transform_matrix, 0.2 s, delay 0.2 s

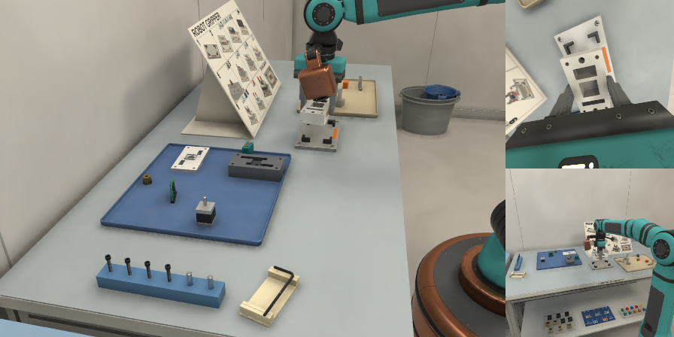R 583 188 82, 1 1 -100, -99 -11 -1, 57. Camera 254 1189 495, 39 -78 -48, -90 -44 -2
matrix: 0.109 -0.994 0.005 0.583 -0.994 -0.109 0.005 0.188 -0.005 -0.006 -1.000 0.082; gripper: 0.057

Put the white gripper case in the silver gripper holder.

matrix: 0.221 -0.975 0.008 0.580 -0.975 -0.221 -0.002 0.172 0.004 -0.007 -1.000 0.064; gripper: 0.048
